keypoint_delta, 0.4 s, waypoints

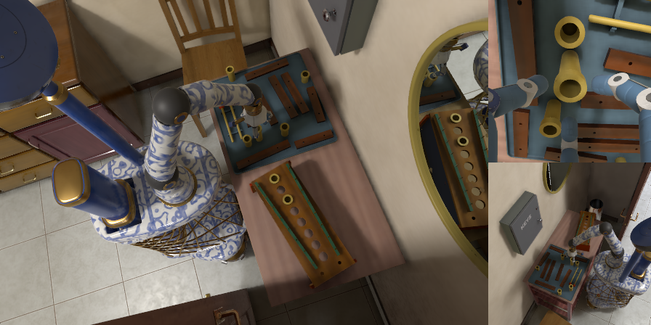R -91 1266 565, 0 100 0, 5 0 100, 49, tips 0 -32 147, 28 16 146, -28 16 146. Base. Camera 1400, -11 94 31, 99 11 0

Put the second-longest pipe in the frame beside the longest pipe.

R501520501500500509499500491t500505500i496498500m504498500
